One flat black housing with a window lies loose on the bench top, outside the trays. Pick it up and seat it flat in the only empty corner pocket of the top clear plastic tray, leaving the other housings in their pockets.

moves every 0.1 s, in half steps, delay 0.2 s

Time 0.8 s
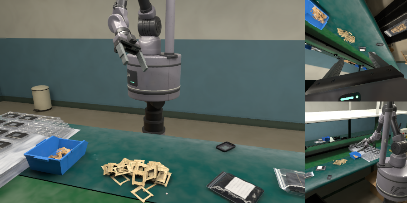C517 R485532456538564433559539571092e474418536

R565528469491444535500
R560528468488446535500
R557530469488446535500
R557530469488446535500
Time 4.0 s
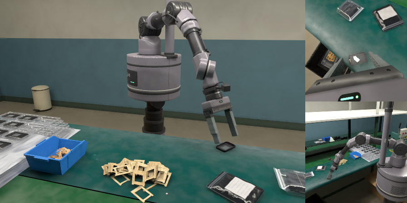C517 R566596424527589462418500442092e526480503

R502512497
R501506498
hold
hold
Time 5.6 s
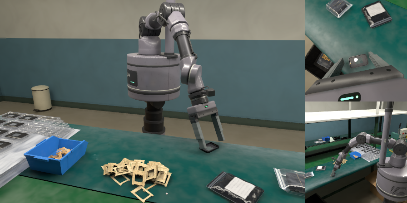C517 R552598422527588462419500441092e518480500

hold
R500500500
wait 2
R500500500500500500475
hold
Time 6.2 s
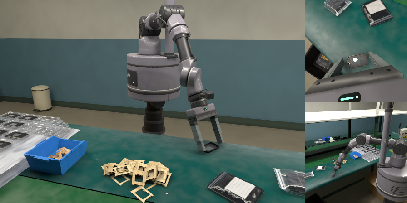C517 R552599422527588462419500441092e518481500

hold
hold
hold
hold
R500494500500500500495
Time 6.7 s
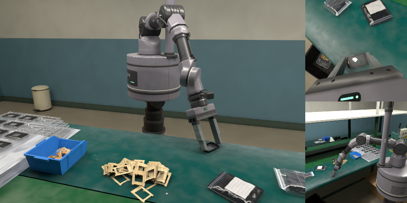C517 R552599422527588462419500441071e518481500

R497484501
R486470500
R468456498
R443450495500504500500
R417452495500514500500
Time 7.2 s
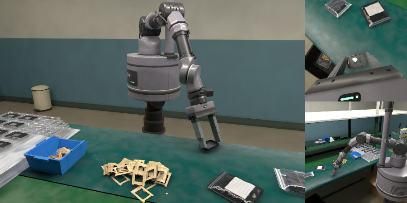C517 R550594422527588462419500441071e515475500

R399458497502518501500
R392464499502520501500
R390470503502520501500
R387476506502520501500
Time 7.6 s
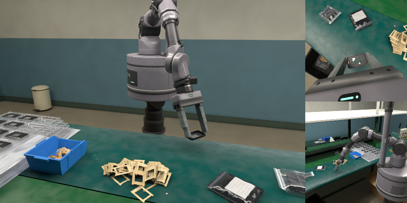C517 R531584420524588459414500450071e505463501

R388482509502520501500
R387484510499520502500
R387486513499518502500
R388488516502518501500
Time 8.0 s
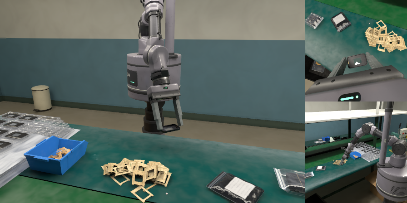C517 R507579421518588456407501463071e493456502

R388490516502520501500
R388492519502520501500
R387492520502518501500
R389494522499518502500
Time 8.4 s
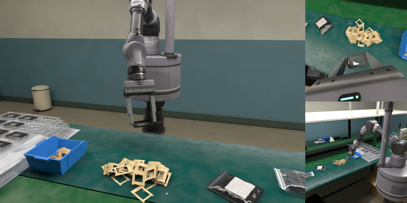C517 R482576424512588454403501477071e480453505

R391494523499518502500
R389494524502518501500
R390496527502518501500
R392498528501518503500
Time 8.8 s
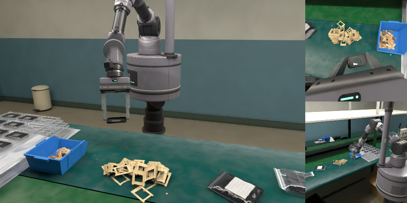C517 R458574429505588453401500490071e468451509

R393498529499516502500
R392498531500516500500
R393498534502518501500
R393498534501518503500
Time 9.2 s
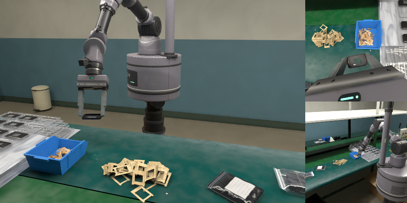C517 R434573435499588453400501502071e456452514

R396500536499516502500
R395500538500516500500
R395500540502516501500
R398502544502516501500
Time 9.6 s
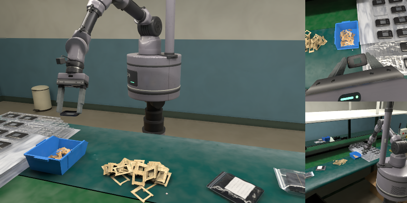C517 R410573443494588453401501515071e445455519

R407502541499514502500
R426502535499512502500
R450500524
R468500515
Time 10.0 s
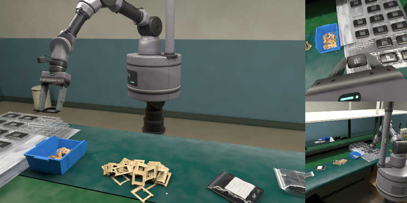C517 R389573452489588454403501525071e436458525

R482502509
R492502504
R499500502
hold
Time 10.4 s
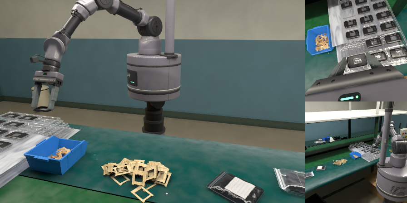C517 R383574455487588455404500527071e434460527

hold
R500500500
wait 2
R503514499500502500500
R503528499
R501536498
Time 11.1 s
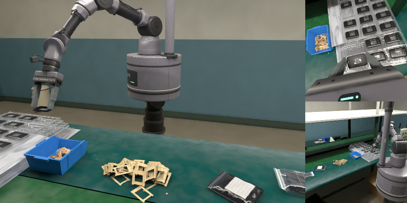C517 R383575455487588455404500528071e434460526

R503538499
R503532499
R500524500
R500516500
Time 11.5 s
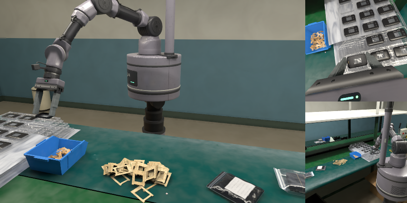C517 R383583455487588455404500528071e433466525

R500510500
R500506500
R500504500
hold
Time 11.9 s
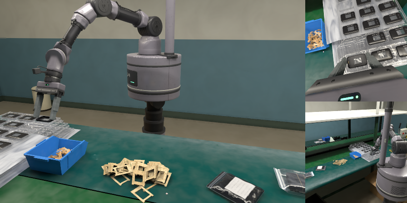C517 R383585455487588455404500528071e432468525

hold
R500500500500500500517
hold
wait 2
R500498500
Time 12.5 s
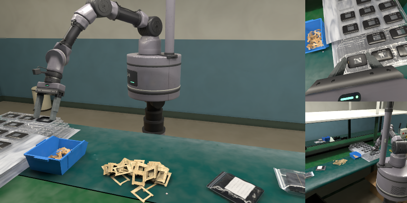C517 R383585455487588455404500528083e432468525

R501490503
R501478506
R503462509
R504450515497500501500
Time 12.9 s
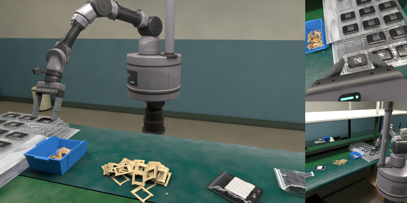C517 R383584455487588455404500528088e432467525

R508440524
R509436533497500501500
R510446531
R508460524
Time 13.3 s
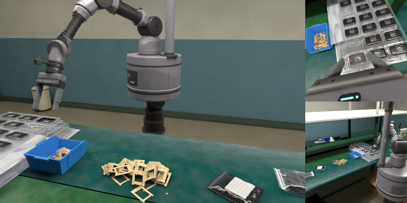C517 R384572460486587453404500528088e435453530

R504476515500500500500
R503490509
hold
hold
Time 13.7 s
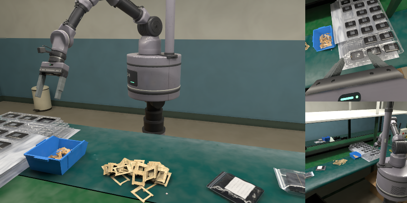C517 R386564464485587452404499528088e436446533

R500500500
hold
hold
hold
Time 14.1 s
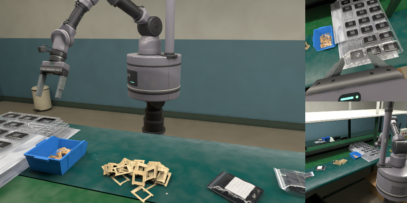C517 R386564465486587452404500528088e436446533

hold
hold
hold
hold
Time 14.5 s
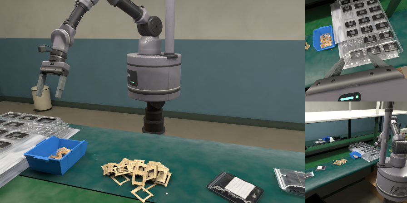C517 R386564465486587452404500528088e436446533

hold
hold
hold
hold
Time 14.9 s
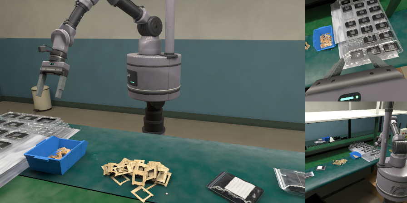C517 R386564465486587452404500528088e436446533

done
